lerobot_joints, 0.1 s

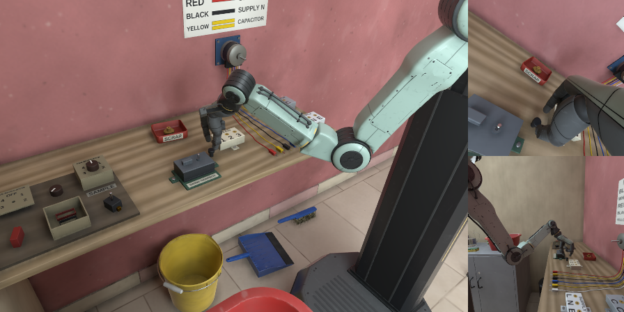R joints 45 19 103 -29 -97 42, 425 -460 57, 0 0 -100, -12 -99 0, 16, tips 19 32 148, 20 81 150, 8 52 90, -13 48 80. Torso joints 644. Base. Camera 913 326 651, -48 -66 -57, -82 57 3
{"j1.pos": 44.6, "j2.pos": 19.2, "j3.pos": 103.1, "j4.pos": -28.7, "j5.pos": -96.6, "j6.pos": 42.4, "grip.pos": 14, "thumb_x.pos": 19.2, "thumb_y.pos": 31.8, "thumb_z.pos": 148.4, "index_x.pos": 20.1, "index_y.pos": 81.2, "index_z.pos": 150.3, "middle_x.pos": 8.1, "middle_y.pos": 51.9, "middle_z.pos": 89.7, "ring_x.pos": -13.3, "ring_y.pos": 48.3, "ring_z.pos": 79.7, "t1.pos": 643.8, "forward.pos": 0.0, "left.pos": 0.0, "turn_left.pos": 0.0}

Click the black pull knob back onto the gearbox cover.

{"j1.pos": 44.4, "j2.pos": 18.5, "j3.pos": 101.8, "j4.pos": -28.8, "j5.pos": -95.0, "j6.pos": 43.9, "grip.pos": 14, "thumb_x.pos": 19.4, "thumb_y.pos": 31.7, "thumb_z.pos": 148.4, "index_x.pos": 20.0, "index_y.pos": 81.0, "index_z.pos": 150.3, "middle_x.pos": 8.0, "middle_y.pos": 52.0, "middle_z.pos": 90.0, "ring_x.pos": -13.3, "ring_y.pos": 48.1, "ring_z.pos": 79.2, "t1.pos": 643.8, "forward.pos": 0.0, "left.pos": 0.0, "turn_left.pos": 0.0}
